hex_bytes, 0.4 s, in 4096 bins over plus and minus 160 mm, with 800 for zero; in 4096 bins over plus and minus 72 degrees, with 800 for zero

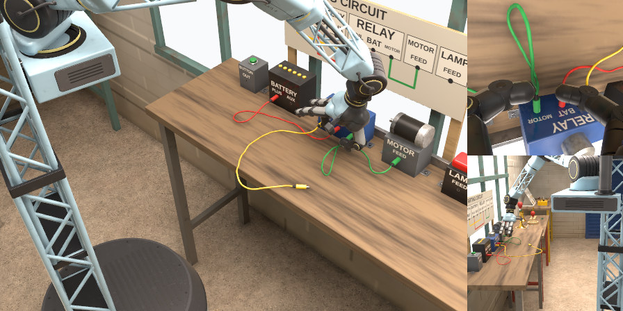R 215 1036 1228, -19 94 28, -64 -33 69, 24, tips 0 -25 158, 30 124 157, 0 22 160, -30 123 158. Base. Camera 1114, -5 66 75, 100 7 0

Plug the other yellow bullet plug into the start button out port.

D157917AD95575FAD7D7380080080080080080080080080080080A7F2800800800
